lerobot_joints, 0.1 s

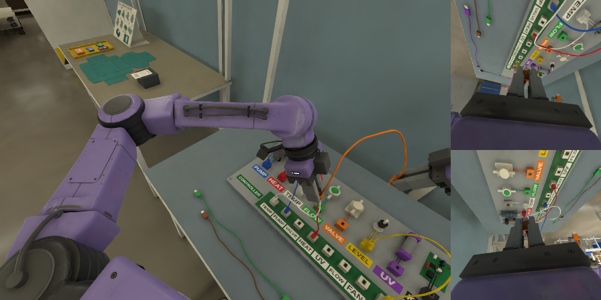R joints 91 56 98 86 -37 -97 -23, 570 -231 272, 7 49 -87, -99 14 0, 15. L joints 96 31 93 104 -48 -80 -3, 440 -43 271, -7 -49 -87, 99 -14 0, 15. Torso joints 736. Base. Camera 122 36 692, 61 30 -73, 45 -89 0
{"right_j1.pos": 91.5, "right_j2.pos": 56.4, "right_j3.pos": 97.7, "right_j4.pos": 86.1, "right_j5.pos": -37.0, "right_j6.pos": -96.5, "right_j7.pos": -22.9, "right_grip.pos": 16, "left_j1.pos": 95.7, "left_j2.pos": 31.2, "left_j3.pos": 93.5, "left_j4.pos": 104.3, "left_j5.pos": -47.9, "left_j6.pos": -80.3, "left_j7.pos": -3.4, "left_grip.pos": 16, "t1.pos": 736.5, "forward.pos": 0.0, "left.pos": 0.0, "turn_left.pos": 0.0}

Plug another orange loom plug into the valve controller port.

{"right_j1.pos": 91.5, "right_j2.pos": 56.4, "right_j3.pos": 97.7, "right_j4.pos": 86.1, "right_j5.pos": -37.0, "right_j6.pos": -96.5, "right_j7.pos": -23.0, "right_grip.pos": 0, "left_j1.pos": 95.7, "left_j2.pos": 31.2, "left_j3.pos": 93.5, "left_j4.pos": 104.3, "left_j5.pos": -47.9, "left_j6.pos": -80.3, "left_j7.pos": -3.5, "left_grip.pos": 0, "t1.pos": 736.5, "forward.pos": 0.0, "left.pos": 0.0, "turn_left.pos": 0.0}
